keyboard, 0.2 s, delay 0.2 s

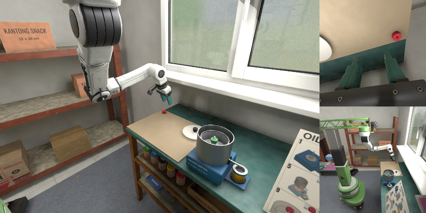R 40 401 918, 25 92 30, -64 -8 77, 47. Base. Camera 562, -1 43 90, 100 2 0

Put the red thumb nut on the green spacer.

> a10 f22 w34 k1 q3 l1
